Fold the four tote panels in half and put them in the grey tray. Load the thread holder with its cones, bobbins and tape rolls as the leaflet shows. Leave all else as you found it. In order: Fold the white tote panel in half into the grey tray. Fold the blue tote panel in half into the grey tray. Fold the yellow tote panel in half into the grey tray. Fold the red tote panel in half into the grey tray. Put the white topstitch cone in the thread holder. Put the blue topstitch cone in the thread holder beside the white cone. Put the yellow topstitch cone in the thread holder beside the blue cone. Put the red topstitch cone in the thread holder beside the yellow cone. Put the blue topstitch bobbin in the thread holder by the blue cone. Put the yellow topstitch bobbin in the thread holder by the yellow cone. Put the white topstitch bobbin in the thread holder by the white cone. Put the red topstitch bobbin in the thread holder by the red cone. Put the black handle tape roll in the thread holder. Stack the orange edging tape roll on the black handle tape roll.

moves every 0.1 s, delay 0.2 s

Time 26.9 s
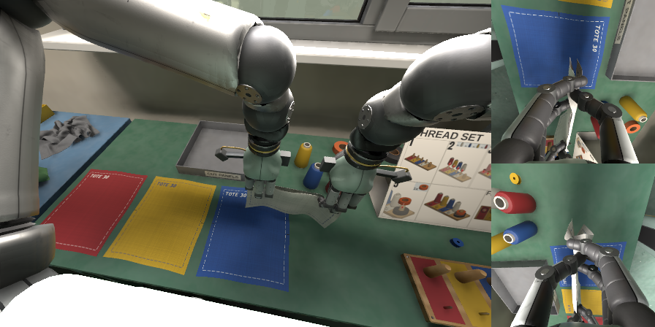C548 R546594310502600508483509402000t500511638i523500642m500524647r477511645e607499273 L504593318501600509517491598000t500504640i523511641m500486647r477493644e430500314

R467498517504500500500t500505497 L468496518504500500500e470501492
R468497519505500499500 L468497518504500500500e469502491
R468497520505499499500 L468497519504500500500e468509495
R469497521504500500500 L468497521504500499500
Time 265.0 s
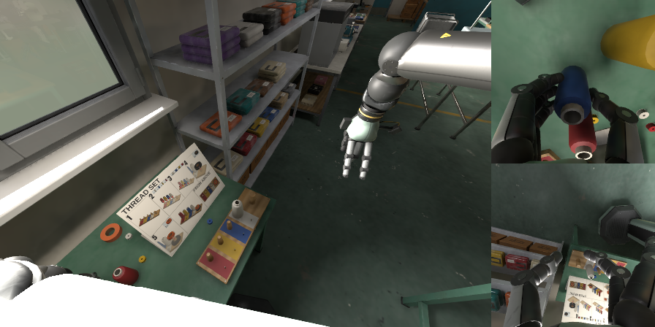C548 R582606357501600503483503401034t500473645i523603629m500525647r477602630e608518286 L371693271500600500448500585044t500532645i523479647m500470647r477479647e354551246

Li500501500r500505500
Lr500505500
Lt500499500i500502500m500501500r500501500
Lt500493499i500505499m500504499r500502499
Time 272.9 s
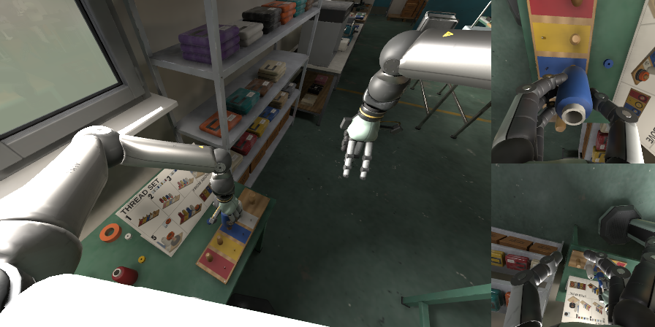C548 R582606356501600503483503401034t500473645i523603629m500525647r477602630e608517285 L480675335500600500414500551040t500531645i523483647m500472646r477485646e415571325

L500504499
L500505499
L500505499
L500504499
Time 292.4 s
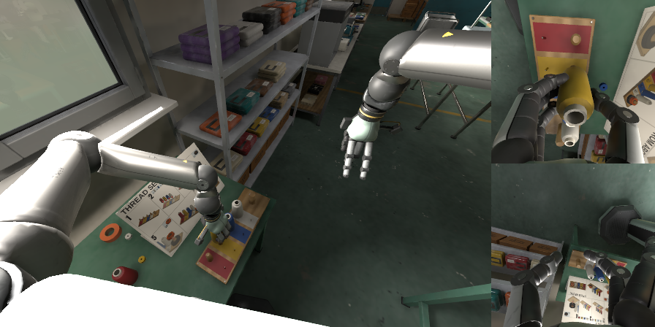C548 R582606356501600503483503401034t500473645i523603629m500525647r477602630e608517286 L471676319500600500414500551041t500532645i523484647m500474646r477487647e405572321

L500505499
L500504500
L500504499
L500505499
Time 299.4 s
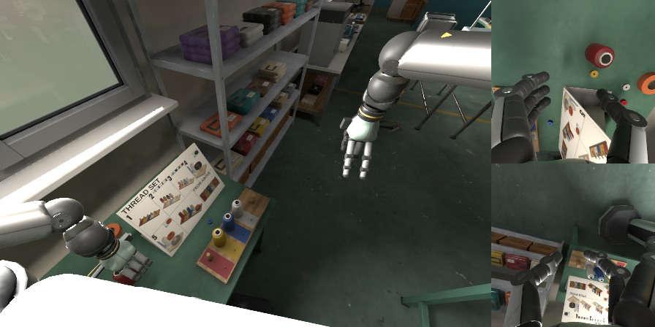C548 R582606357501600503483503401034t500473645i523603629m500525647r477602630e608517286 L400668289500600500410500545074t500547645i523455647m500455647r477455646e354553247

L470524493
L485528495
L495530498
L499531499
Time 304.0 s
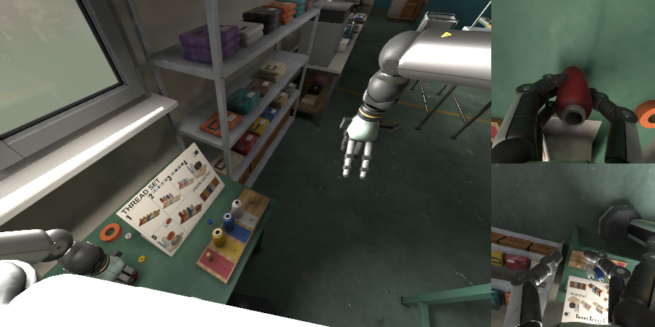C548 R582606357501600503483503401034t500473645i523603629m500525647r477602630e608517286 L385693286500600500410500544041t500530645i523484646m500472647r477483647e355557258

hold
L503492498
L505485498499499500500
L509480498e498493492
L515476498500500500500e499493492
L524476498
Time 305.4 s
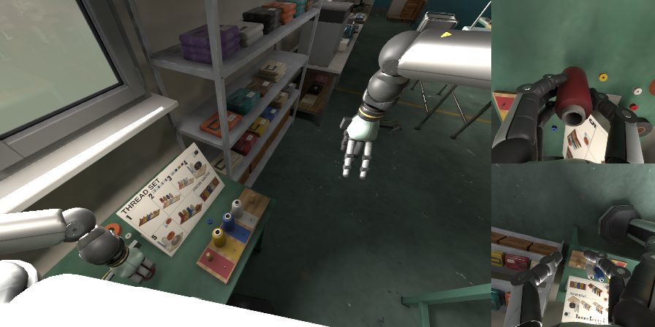C548 R582606357501600503483503401034t500473645i523603629m500525647r477602630e608517286 L412673288500600500411500546040t500530645i523484646m500472647r477483647e357558267

L538493511500502500500
L537495510e525514548
L537497510500502500500e528511548
L537498510
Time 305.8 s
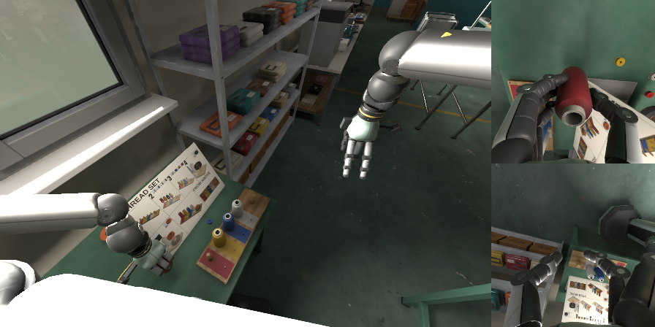C548 R582606357501600503483503401034t500473645i523603629m500525647r477602630e608517286 L429670293500600500413500549040t500530645i523484646m500472647r477483647e365565286

L536499508
L536499509
L537499509500501500500
L534499508
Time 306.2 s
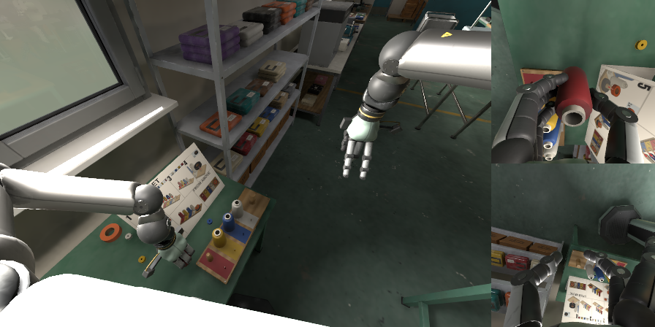C548 R582606356501600503483503401034t500473645i523603629m500525647r477602630e608517286 L444670297500600500413500550040t500530645i523484646m500472647r477483647e379570304

L530500507e530503525
L523499505e526497521
L516499503e522494516
L508499501e511494509
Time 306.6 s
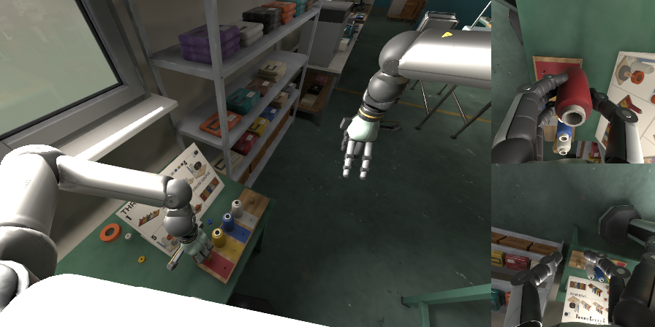C548 R582606356501600503483503401034t500473645i523603629m500525647r477602630e607517286 L458670301500600499414500550040t500530645i523484646m500472647r477483647e393572315

Le503496503
hold
hold
hold
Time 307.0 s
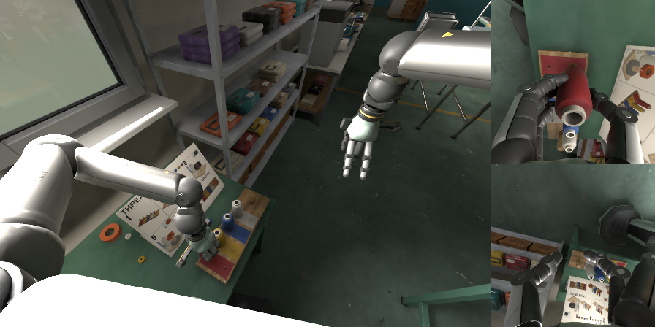C548 R582606356501600503483503401034t500473645i523603629m500525647r477602630e607517286 L462670302499600499414500550040t500530645i523484646m500472647r477483647e396570317

hold
L500501499
L500503499500501500500
L500504499
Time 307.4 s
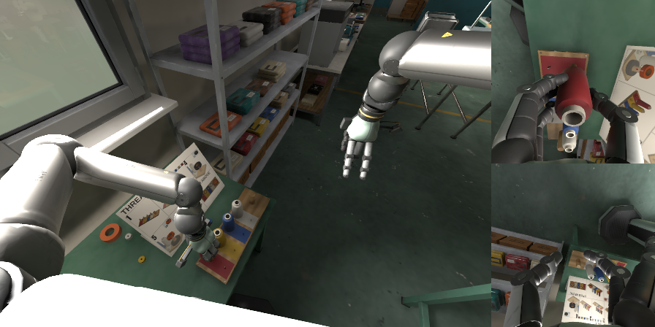C548 R582606356501600503483503401034t500473645i523603629m500525647r477602630e608517286 L461670302500600499414500550040t500530645i523484646m500472647r477483647e396571317

L499505499
L499505499501500499500
L500504499
L500504498
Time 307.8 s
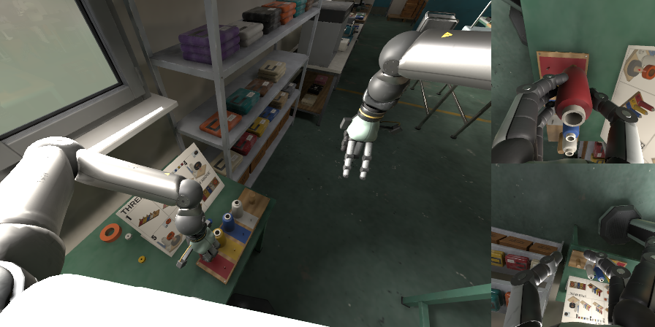C548 R582606356501600503483503401034t500473645i523603629m500525647r477602630e608517286 L461673302500600500414500551040t500530645i523484646m500472647r477483647e396572316

L500505499
L500505499
L500504499
L500504499
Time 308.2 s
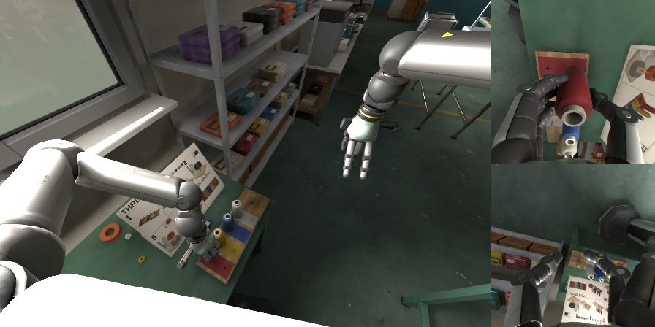C548 R582606356501600503483503401034t500473645i523603629m500525647r477602630e608517286 L461675302500600500414500551040t500530645i523484646m500472647r477483647e396574316

L500505498
L500505498
L500505499
L500505499
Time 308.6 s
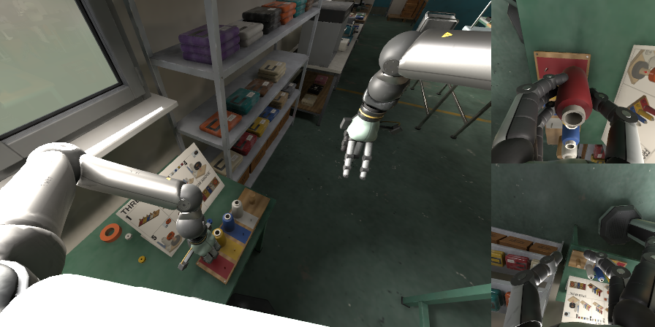C548 R582606356501600503483503401034t500473645i523603629m500525647r477602630e608517286 L461677302500600500414500551040t500530645i523484646m500472647r477483647e396575315

L500505499
L500504499
L499504499
L499505499
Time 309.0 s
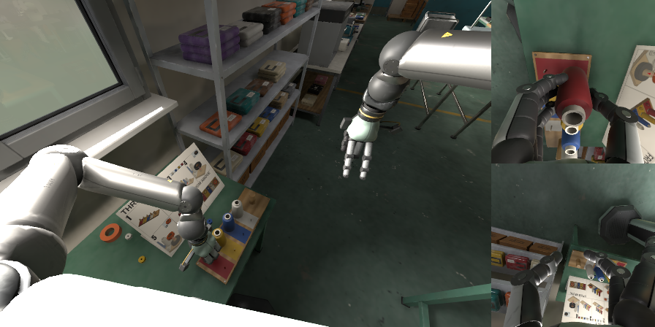C548 R582606356501600503483503401034t500473645i523603629m500525647r477602630e608517286 L462680302500600500414500551040t500530645i523484646m500472647r477483647e396577315

L500505499
L500504499
L500504499
L500505499
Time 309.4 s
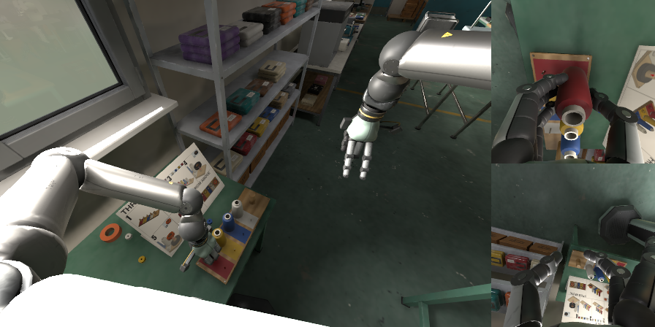C548 R582606356501600503483503401034t500473645i523603629m500525647r477602630e608517286 L461682302500600500414500551040t500530645i523484646m500472647r477483647e396578315

L500505499
L500504499
L500504499
L500505499
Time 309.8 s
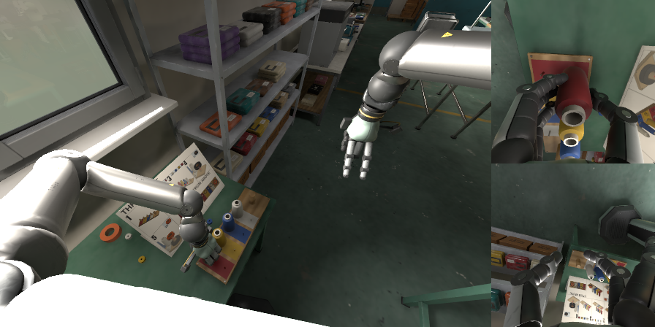C548 R582606356501600503483503401034t500473645i523603629m500525647r477602630e608517286 L461685302500600500414500551040t500530645i523484646m500472647r477483647e396579314

L500505499
L500504499
L500504499
L500505499
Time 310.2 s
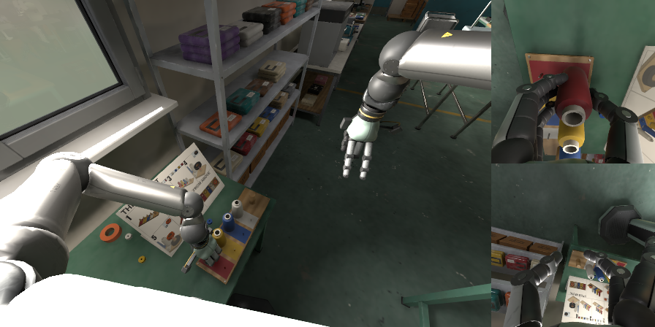C548 R582606356501600503483503401034t500473645i523603629m500525647r477602630e608517286 L461687302500600500414500551040t500530645i523484646m500472647r477483647e397581314

L500505499
L500504498
L500499499
hold
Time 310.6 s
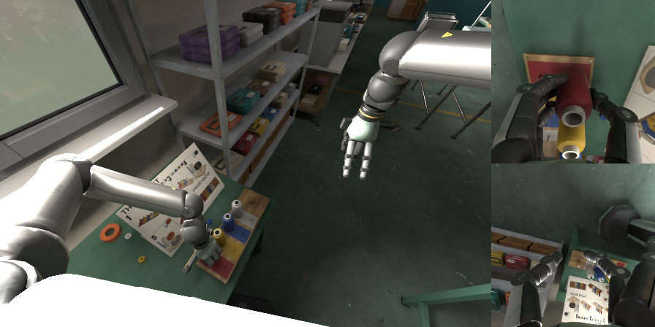C548 R582606356501600503483503401034t500473645i523603629m500525647r477602630e608517286 L461689302500600500414500551040t500530645i523484646m500472646r477483646e397582314

hold
hold
hold
hold
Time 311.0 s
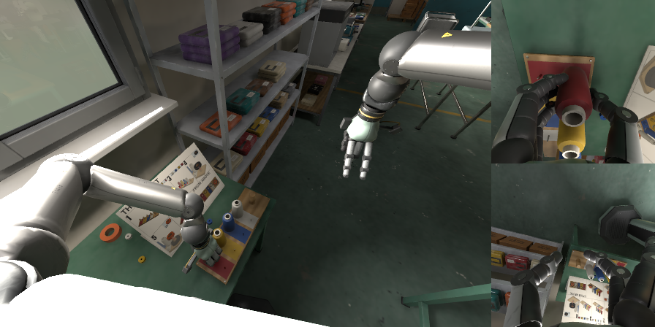C548 R582606356501600503483503401034t500473645i523603629m500525647r477602630e607517286 L461689302500600500414500551040t500530645i523484646m500472647r477483646e397581314

Lt500492498i500504499m500505499r500505498
Lt500499500i500501500m500501500r500501500
Lt500501500i500499500m500499500r500499500
hold
Lt500501500i500499500m500499500r500499500
Li500499500m500499500r500499500
L500500498t500504500i500495500m500495500r500495500
Lt500509500i500487500m500492500r500487500
Lt500510500i500481499m500492500r500481499
Lt500506500i500485500m500495500r500486500
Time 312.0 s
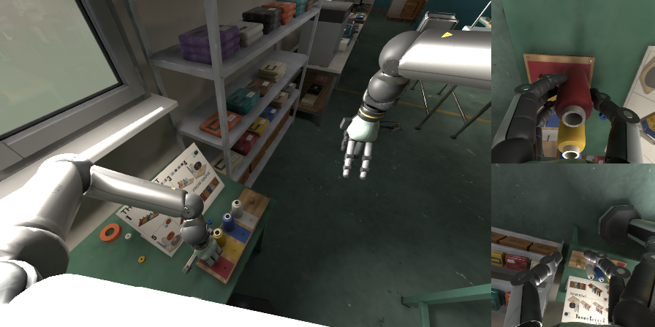C548 R582606356501600503483503401034t500473645i523603629m500525647r477602630e608517286 L461689302500600500414500551050t500535645i523478647m500467647r477478647e397582314

Lt500502500i500492500m500499500
Lt500499500m500501500r500498500
Lt500498500
Lt500497500
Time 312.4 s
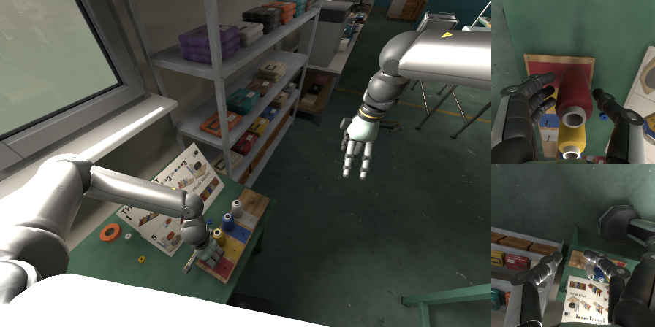C548 R582606356501600503483503401034t500473645i523603629m500525647r477602630e608517286 L461689302500600500414500551058t500539645i523464647m500463647r477464647e397582314

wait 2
L500496499
L500491499
L500484500
L500477500
L499470500500502501500
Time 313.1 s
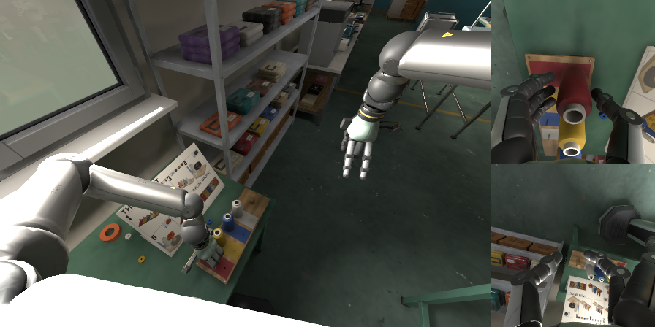C548 R582606356501600503483503401034t500473645i523603629m500525647r477602630e608517286 L461686302501600500414500551057t500538645i523464647m500463647r477464647e396580314

L496464502500504501500
L495466505500507500500
L494479507500510500500
L493489511500512500500
